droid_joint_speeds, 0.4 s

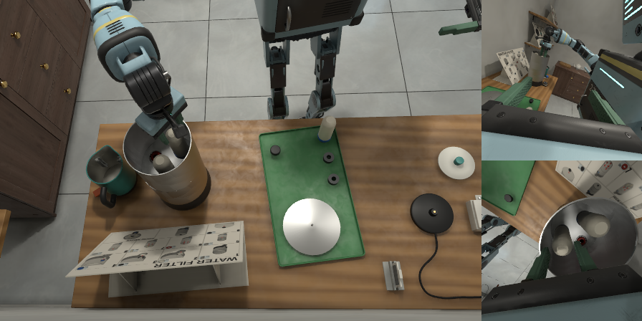R joints 130 69 -114 91 -80 94 -21, 438 -477 337, 0 0 -100, 66 -75 0, 47. L joints 38 47 -1 123 -48 72 -30, 324 181 469, -7 -99 -9, -99 6 12, 110. Torso joints 512. Base. Camera 869 -331 1148, -37 1 -93, 18 98 -6

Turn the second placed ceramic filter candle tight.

[-0.06, 0.01, 0.02, 0.03, -0.04, -0.04, -1.59, 0.57, 0.00, 0.00, 0.00, 0.00, 0.00, 0.00, 0.00, 0.00, 0.000, 0.000, 0.000, 0.000]
